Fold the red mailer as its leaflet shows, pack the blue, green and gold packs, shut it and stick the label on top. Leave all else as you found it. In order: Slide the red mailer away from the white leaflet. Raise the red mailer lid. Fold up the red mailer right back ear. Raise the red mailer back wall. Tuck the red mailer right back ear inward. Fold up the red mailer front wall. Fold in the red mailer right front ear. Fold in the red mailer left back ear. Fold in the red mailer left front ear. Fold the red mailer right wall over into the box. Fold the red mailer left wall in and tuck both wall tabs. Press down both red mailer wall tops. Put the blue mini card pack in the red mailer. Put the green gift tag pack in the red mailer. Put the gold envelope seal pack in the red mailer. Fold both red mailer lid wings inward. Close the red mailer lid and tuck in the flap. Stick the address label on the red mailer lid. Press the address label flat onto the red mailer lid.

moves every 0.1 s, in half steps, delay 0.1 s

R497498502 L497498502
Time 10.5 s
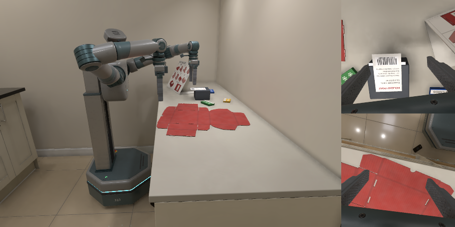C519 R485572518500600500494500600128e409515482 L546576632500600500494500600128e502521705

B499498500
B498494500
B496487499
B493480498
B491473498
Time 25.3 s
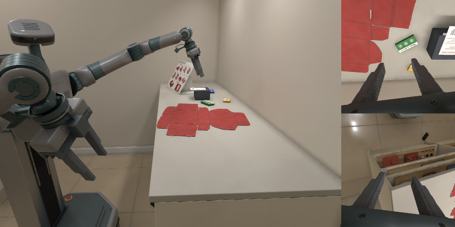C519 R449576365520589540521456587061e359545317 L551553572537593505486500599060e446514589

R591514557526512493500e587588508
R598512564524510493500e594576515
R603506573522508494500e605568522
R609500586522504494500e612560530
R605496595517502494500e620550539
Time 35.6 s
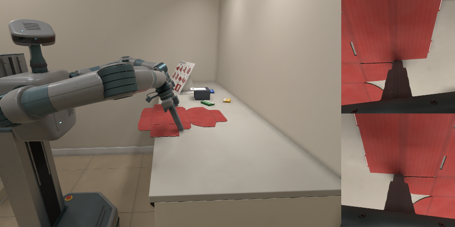C519 R511604477537593495515500599000e458527402 L511603575537593505486500599000e422536627

R517480501529532532500 L454476463483486518500e503482493
R519488505534538536500 L434484446479484522500
R520492506537538538500 L427488442475482525500
R521492508536538536500 L426488440475482525500
R520492509536540536500 L425488443473480526500
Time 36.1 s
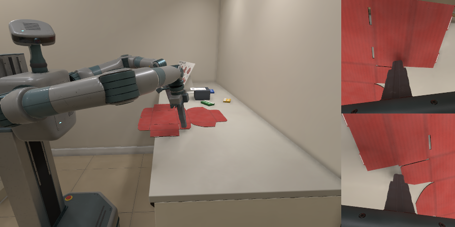C519 R516600478515598509538486591000e459532401 L503599567526596497477510597000e422533627

R521490511535540537500 L427488442473482526500
R521490511536540539500 L428488441473482526500
R519490512536540536500 L429490438475482527500
R516492511536540536500 L428492436476482526500
R515496512536540536500 L428496436476482526500e498506504
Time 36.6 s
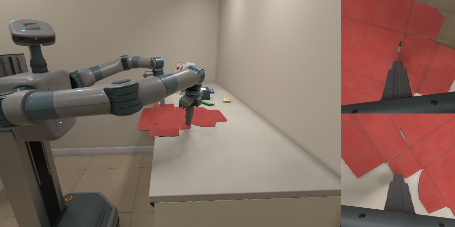C519 R521598481493594534568480570000e461541402 L487597555510598480460522589000e420534628

R513498513536540536500 L430498435475482525500e496508505
R514500515536540536500 L432500434473480526500
R514498515536540536500 L432500434473480526500
R514496515537540538500 L432500434473482526500
R516496514537540538500 L433498436474482523500
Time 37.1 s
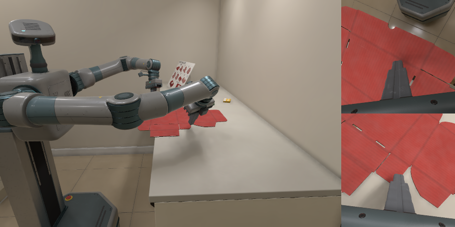C519 R524597484483578561590487541000e461552401 L472597541496593463443528577000e419536630

R517496513536540539500 L437500440476484522500
R516498511534538536500 L445502449479486520500
R512506509527528528500 L465510465487490513500
R508518505518518517500 L481516481493496507500
R502522503 L493520493e505506497
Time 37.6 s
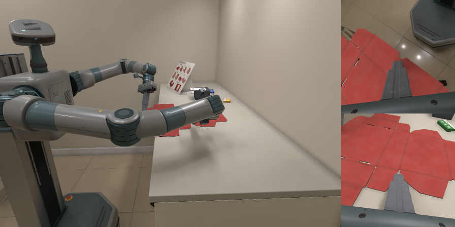C519 R528597487485557581599505515000e460564397 L461598530488585448431530566000e417541632

R498520501504504502500 L497524499
R497512499 L497524499500500500500
L497524499
L497524499
L498522501
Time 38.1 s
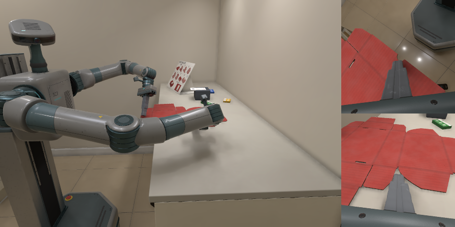C519 R529601487487551585599510510000e459568397 L460603529487583446430530564000e417543632

L498516501
hold
hold
hold
R492498517504500500500
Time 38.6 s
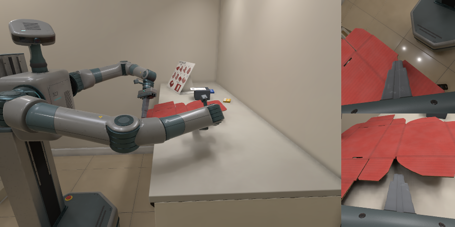C519 R529602487487551585599510510000e459568397 L460606529487583446430530564000e417544633

R489498535507500500500
R485500549511500503500
R485498549511500503500
R489498535
Re502502511
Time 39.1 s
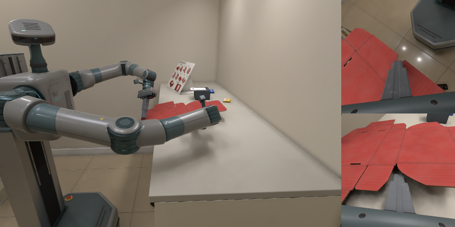C519 R527602494486547587599510510000e459571399 L460606529487583446430530564000e417544633

L498488497
L498474497
L503460498498496501500
L507452500494492506500
L520458506488484512500
